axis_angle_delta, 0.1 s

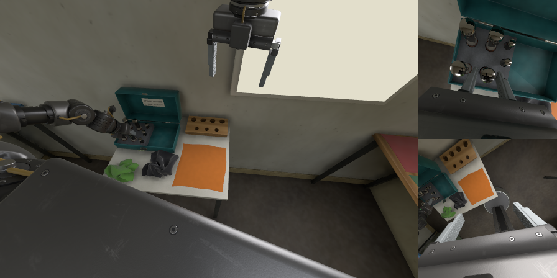R 451 75 533, 0 0 -100, 0 -100 0, 110. L 434 588 99, 41 10 -91, 25 -97 0, 40. Base. Head 20 55. Camera 118 25 741, 54 20 -82, 34 -94 0

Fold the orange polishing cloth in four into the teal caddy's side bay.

right position: 0.0 0.0 0.0
left position: -0.7 -0.1 2.3
base: 0.0 0.0 0.0
head: 0.2 -0.1
